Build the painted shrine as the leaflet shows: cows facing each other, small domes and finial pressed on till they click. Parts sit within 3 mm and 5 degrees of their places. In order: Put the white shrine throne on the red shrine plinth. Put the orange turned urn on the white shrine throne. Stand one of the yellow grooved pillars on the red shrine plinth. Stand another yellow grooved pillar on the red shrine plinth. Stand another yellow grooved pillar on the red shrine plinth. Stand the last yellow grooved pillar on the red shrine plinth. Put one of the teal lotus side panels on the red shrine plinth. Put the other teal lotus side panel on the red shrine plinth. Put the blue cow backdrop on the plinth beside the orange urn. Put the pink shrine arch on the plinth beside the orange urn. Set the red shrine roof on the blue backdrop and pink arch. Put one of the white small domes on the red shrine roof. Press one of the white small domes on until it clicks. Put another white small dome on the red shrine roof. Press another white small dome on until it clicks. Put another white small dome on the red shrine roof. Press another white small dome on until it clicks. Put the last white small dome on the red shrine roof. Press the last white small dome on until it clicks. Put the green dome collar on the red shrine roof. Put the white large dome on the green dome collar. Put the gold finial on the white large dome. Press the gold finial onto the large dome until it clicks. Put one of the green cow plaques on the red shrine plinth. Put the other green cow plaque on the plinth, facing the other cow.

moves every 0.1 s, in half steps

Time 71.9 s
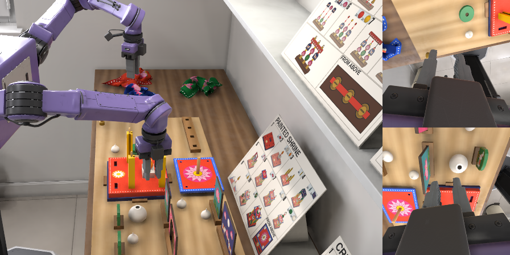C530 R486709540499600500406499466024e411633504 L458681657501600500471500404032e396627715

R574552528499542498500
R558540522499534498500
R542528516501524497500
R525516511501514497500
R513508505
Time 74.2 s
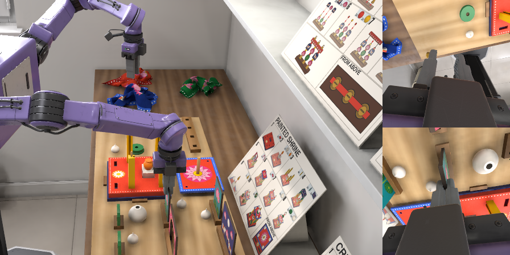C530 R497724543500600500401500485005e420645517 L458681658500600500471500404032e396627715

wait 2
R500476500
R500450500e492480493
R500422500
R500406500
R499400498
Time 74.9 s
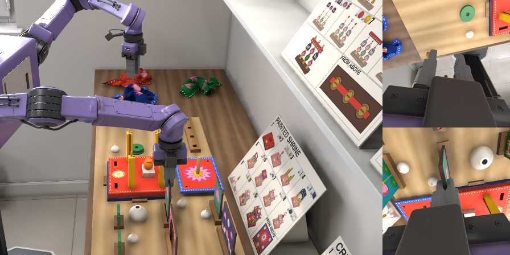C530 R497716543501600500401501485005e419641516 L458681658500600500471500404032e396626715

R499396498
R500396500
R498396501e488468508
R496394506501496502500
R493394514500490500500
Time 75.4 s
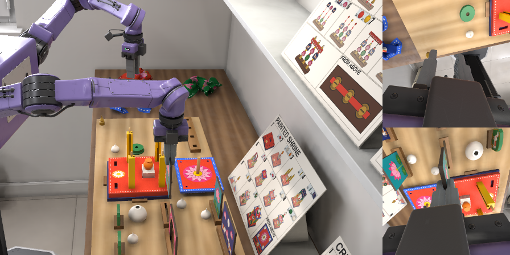C530 R496696543501600500401501485005e417634517 L458681658500600500471500404032e396627715

R487404534500476500500
R480420553500464500500
R476444568500454500500
R473466576500450500500
R473480576498448501500e501492517
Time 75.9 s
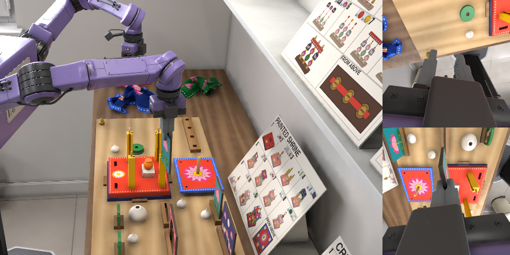C530 R493681552501600500407501464005e415628521 L458681658500600500471500404032e396627715

R472488579500446500500
R472490579501446502500
R472490579501446502500
R472490579500446500500
R472488579500448500500
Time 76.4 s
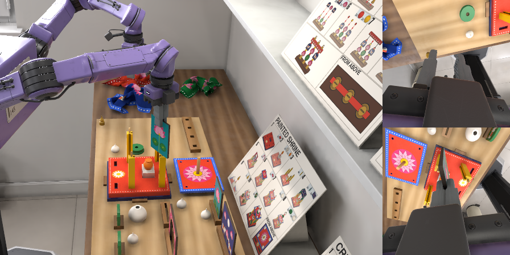C530 R488679568500600500425500433005e415627525 L458681658500600500471500404032e396627715

R472490579500448500500
R472490579500448500500e507504530
R472490579500446500500
R472490579500446500500
R471490577500446500500
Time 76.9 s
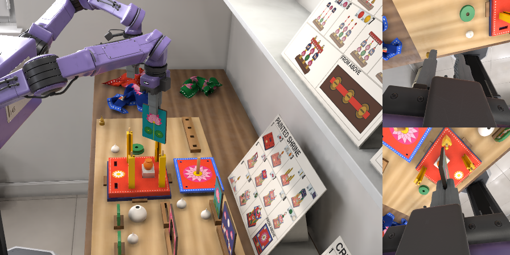C530 R482677582501600500453500412005e416627531 L458681658500600500471500404032e396627715

R472490579500448500500
R472488579500448500500
R472488579500446500500
R472490579500446500500e505512546
R473494576500448500500
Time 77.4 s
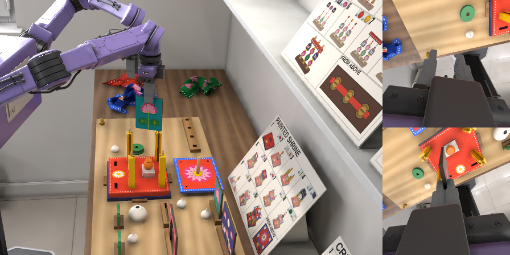C530 R477675597501600500487500401005e416627540 L458681658500600500471500404032e396627715

R475506571500452500500
R478516563500458500500
R483530545500468500500
R489534529
R495528513
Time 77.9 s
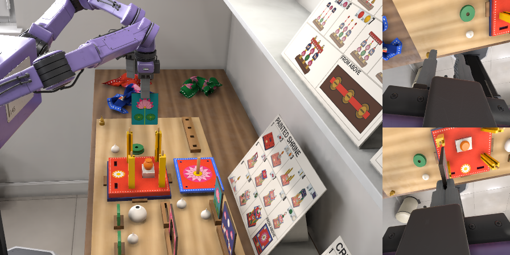C530 R473678609501600500513500401005e417631546 L458681658500600500471500404032e396626715

hold
R500506500502498499500
hold
hold
R499500498500500500500
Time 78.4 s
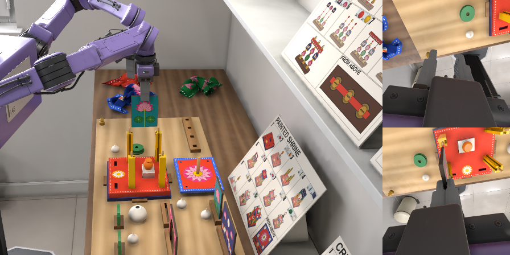C530 R473680609501600500515500401005e418631545 L458681658500600500471500404032e396627715

R499502498
R499510498
R500520500499500503500
R500528500
R500530500e507518497
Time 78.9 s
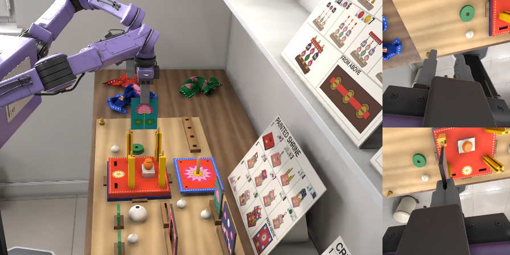C530 R473683609500600500515500401005e418632546 L458681658500600500471500404032e396627715

R500528500
R499528498
R499538498
R499554498
R500572500
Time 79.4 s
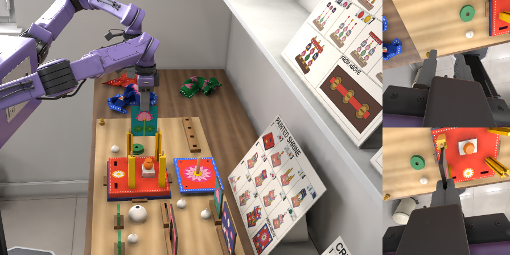C530 R473691609500600500515500401005e419635544 L458681658500600500471500404032e396627715

R500588500e513538490
R500594500e516544491
R500598500e514546492
R500592500e511542495
R500582500e510540498
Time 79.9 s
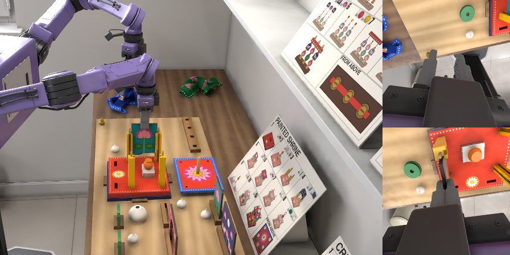C530 R473708609500600500515500401005e422643543 L458681658500600500471500404032e396627715

R498564501
R497544499
R499526498
hold
hold
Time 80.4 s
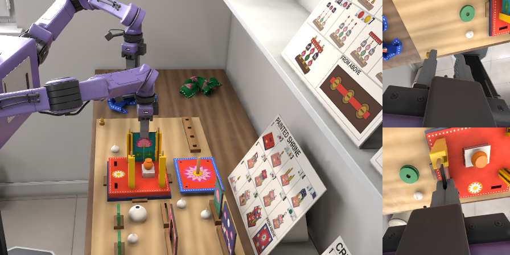C530 R473716609500600500515500401005e423647543 L458681658500600500471500404032e396627715

R500500500
hold
hold
R500500500500500500513
hold
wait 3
